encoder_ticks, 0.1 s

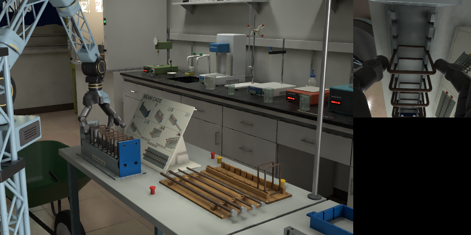R joints 15 34 -1 116 -2 31 33, 617 -166 129, -2 -2 -100, 68 -73 1, 79, tips 0 -53 176, 30 112 168, 0 49 178, -30 111 168. Torso joints 608. Base. Camera -1214 -828 621, 96 16 -23, 16 -99 0
2217,2431,2033,3367,2030,2399,2418,79,0,-53,176,30,112,168,0,49,178,-30,111,168,608,0,0,2048

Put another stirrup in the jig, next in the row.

2217,2406,2033,3365,2031,2427,2416,84,0,-57,176,30,111,167,0,52,178,-30,111,169,608,0,0,2048
